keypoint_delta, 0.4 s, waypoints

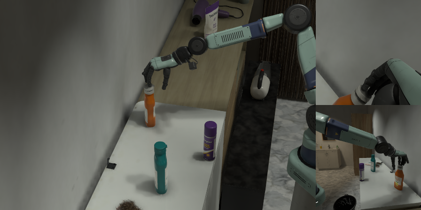R -47 1189 1716, -39 92 -6, -91 -39 -13, 46, tips 15 -5 125, 21 56 125, 4 56 125, -12 58 121, -33 81 112. Camera 1389, -1 60 80, 100 2 0

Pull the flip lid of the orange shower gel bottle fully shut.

R504518501497499499505502498t500500500m501500501r500500500l499501499
